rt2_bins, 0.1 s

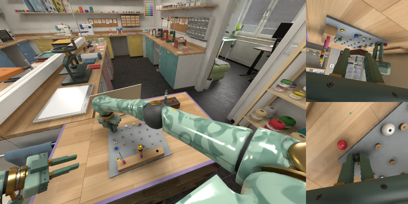R 564 25 22, -1 0 -100, -59 -81 1, 13. L 406 182 111, 21 -79 -57, 97 25 0, 30. Base. Head -25 41. Camera 136 -36 552, 69 -32 -65, -43 -90 0

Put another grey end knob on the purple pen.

0 128 128 129 128 128 128 255 128 128 128 128 128 128 184 128 128 128 128 128
